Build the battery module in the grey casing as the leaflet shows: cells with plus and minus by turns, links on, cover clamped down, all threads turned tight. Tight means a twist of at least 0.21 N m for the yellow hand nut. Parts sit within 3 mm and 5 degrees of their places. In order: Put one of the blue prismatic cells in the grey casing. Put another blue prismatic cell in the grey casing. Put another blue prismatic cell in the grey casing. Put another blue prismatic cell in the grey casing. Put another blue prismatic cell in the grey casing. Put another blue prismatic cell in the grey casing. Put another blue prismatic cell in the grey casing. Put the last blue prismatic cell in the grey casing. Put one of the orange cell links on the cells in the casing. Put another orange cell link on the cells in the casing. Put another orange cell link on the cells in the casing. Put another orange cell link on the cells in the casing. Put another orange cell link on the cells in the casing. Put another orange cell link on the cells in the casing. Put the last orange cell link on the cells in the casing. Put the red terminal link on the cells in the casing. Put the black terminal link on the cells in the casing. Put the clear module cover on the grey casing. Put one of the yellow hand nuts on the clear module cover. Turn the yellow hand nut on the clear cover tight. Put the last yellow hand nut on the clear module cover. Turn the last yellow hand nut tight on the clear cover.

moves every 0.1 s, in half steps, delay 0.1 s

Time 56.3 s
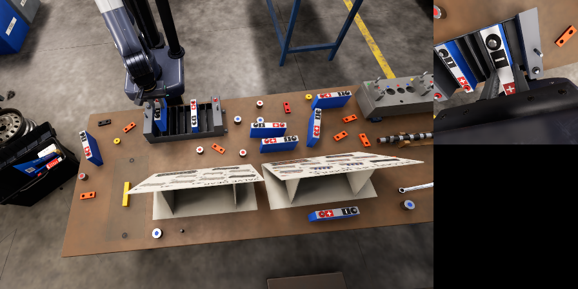C564 R426687386499600501400499492026e404564437

R498554501
R499550498
R497546500
R498532501
R498520501
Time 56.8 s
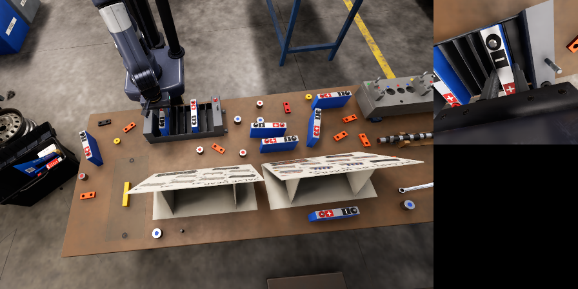C564 R426703386499600501400499492026e411568421

R498508501
hold
hold
R498496501
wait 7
R498500501500500500520
hold
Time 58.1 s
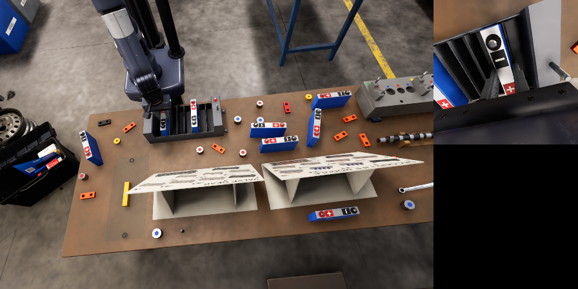C564 R426706387499600501400499492026e412569417

hold
hold
hold
hold
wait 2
R499482498
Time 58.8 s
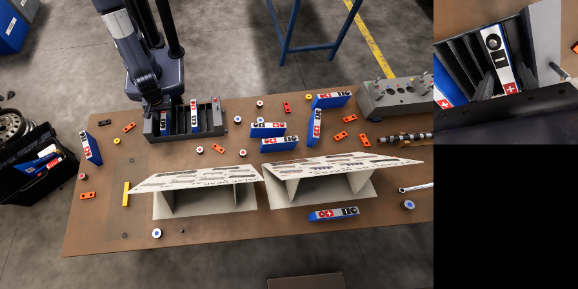C564 R426706387499600501400499492046e412569417

R499462498
R496436501
R489416499
R471410492500496500500
R451418482500492500500
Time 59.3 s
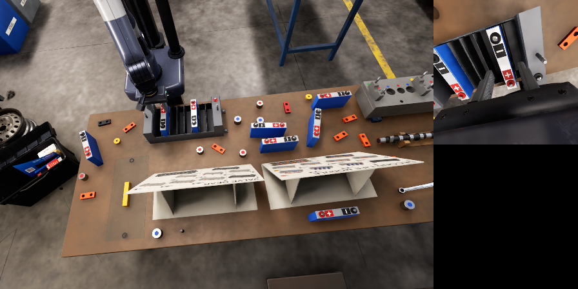C564 R425692386499600501400499492046e406565431

R428442475500490500500
R412470467500488500500
R402494464501486502500
R398510462501486502500
R398518462500486500500
